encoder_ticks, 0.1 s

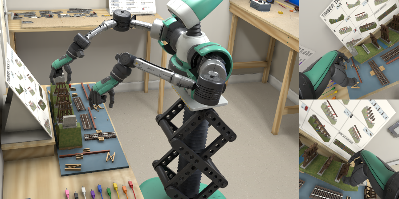R joints 105 37 -101 87 66 -62 59, 631 -135 148, 1 1 -100, 100 -2 1, 34, tips 15 13 124, 16 79 125, 6 44 65, -10 42 57, -22 41 52. L joints 111 68 -96 118 70 -71 54, 505 232 202, 0 -1 -100, -100 0 0, 39, tips 15 -10 125, 15 -83 125, 6 -44 74, -10 -40 66, -21 -39 60. Torso joints 273. Base. Camera 777 1657 981, -28 -84 -46, -96 29 6
3237,2472,899,3036,2798,1339,2723,34,15,13,124,16,79,125,6,44,65,-10,42,57,-22,41,52,3309,2822,958,3393,2847,1235,2667,39,15,-10,125,15,-83,125,6,-44,74,-10,-40,66,-21,-39,60,273,0,0,2048

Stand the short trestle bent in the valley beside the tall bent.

3237,2472,899,3037,2798,1339,2723,34,15,13,124,15,80,125,6,44,72,-10,41,60,-21,39,58,3309,2822,958,3393,2847,1235,2667,39,15,-10,125,15,-83,125,6,-44,74,-10,-40,65,-21,-39,60,273,0,0,2048
